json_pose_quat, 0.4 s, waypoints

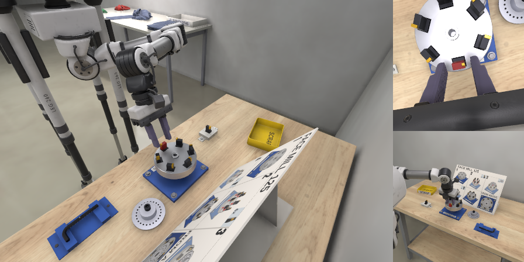R 695 1 936, 34 2 -94, 5 -100 0, 35. Base. Camera 1058 -245 1329, -52 57 -64, 72 69 2
{"arm": {"position": [0.695, 0.001, 0.936], "rotation": [0.005, -0.985, -0.026, -0.173], "gripper": 0.035}, "base": [0.000, 0.000, 0.000]}

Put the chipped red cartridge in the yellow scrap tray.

{"arm": {"position": [0.695, 0.001, 0.920]}}
